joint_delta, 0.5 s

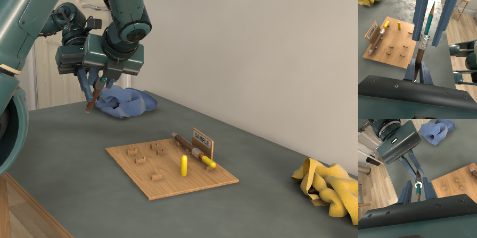R joints 147 -1 -138 106 41 26 107, 379 131 960, 0 72 -70, 95 -22 -23, 28. L joints 82 73 -75 118 -55 67 -51, 382 179 915, 0 -71 -71, -100 1 0, 13. Torso joints 255. Base. Camera 3 -805 1226, 49 81 -33, 86 -51 3

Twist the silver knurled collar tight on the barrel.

R535549491518436534547500 L500500500501500500501487 B500500500
